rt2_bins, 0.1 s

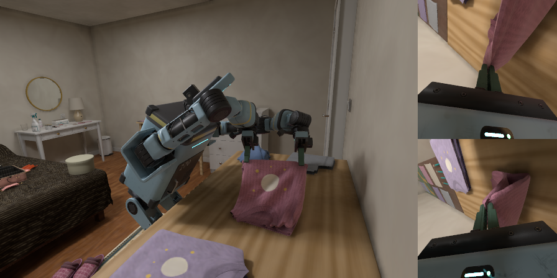R 416 -26 995, 10 -64 -76, -10 76 -65, 5. L 639 -1 998, 10 -64 -76, -9 76 -65, 3. Base. Camera 691 -963 1333, -42 87 -24, 90 43 -4

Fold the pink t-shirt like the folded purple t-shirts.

0 134 119 137 120 127 136 255 134 126 138 121 128 135 254 128 128 128
